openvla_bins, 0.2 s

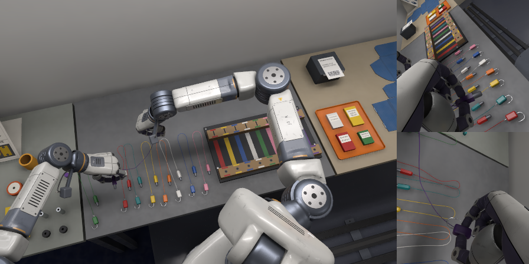R -153 11 1080, 26 42 87, -95 -4 31, 4, tips 18 33 106, 18 60 108, 6 44 66, -10 42 58, -21 41 53. L -276 158 998, 8 51 86, -97 23 -4, 2, tips 18 -34 106, 19 -57 108, 6 -45 65, -10 -42 58, -22 -41 52. Base. Camera 1936, 0 -45 -89

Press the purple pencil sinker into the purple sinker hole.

128 128 128 128 128 128 3 128 128 128 128 128 128 128 128 128 128 128 128 128 128 128 128 128 128 128 128 128 0 128 128 128 128 128 128 128 128 130 128 128 128 129 128 129 128 128 128
